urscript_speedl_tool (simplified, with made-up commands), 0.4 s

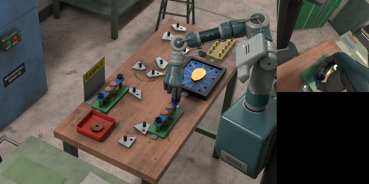R 198 1259 1455, 0 100 -1, -15 -1 -99, 23, tips 16 27 124, 25 65 125, 6 65 125, -10 43 56, -22 42 51. Base. Camera 1347, 2 65 76, 100 -3 0

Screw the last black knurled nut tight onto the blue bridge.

speedl(in_tool([-0.001, 0.002, 0.000, 0.01, -0.01, -2.06]), a=5)
rq_move(167)
set_thumb([0.000, -0.010, 0.000])
set_index([0.000, 0.014, 0.000])
set_middle([0.000, 0.013, 0.000])
set_ring([0.000, -0.006, 0.019])
set_little([0.000, -0.005, 0.014])
set_base([0.000, 0.000, 0.000])
